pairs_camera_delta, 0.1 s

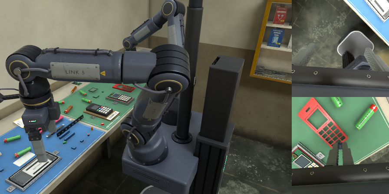R -88 -112 1445, -1 87 50, 89 -22 40, 8. L -263 120 637, 0 87 49, -13 -49 86, 110. Base. Camera 1535, 1 -87 -49

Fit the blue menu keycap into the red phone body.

R: position x=-26 y=+30 z=-53 rotation rx=-0.6 ry=+18.2 rz=+10.5 grip=-2 | L: position x=+0 y=+0 z=+0 rotation rx=+0.1 ry=+0.0 rz=+0.0
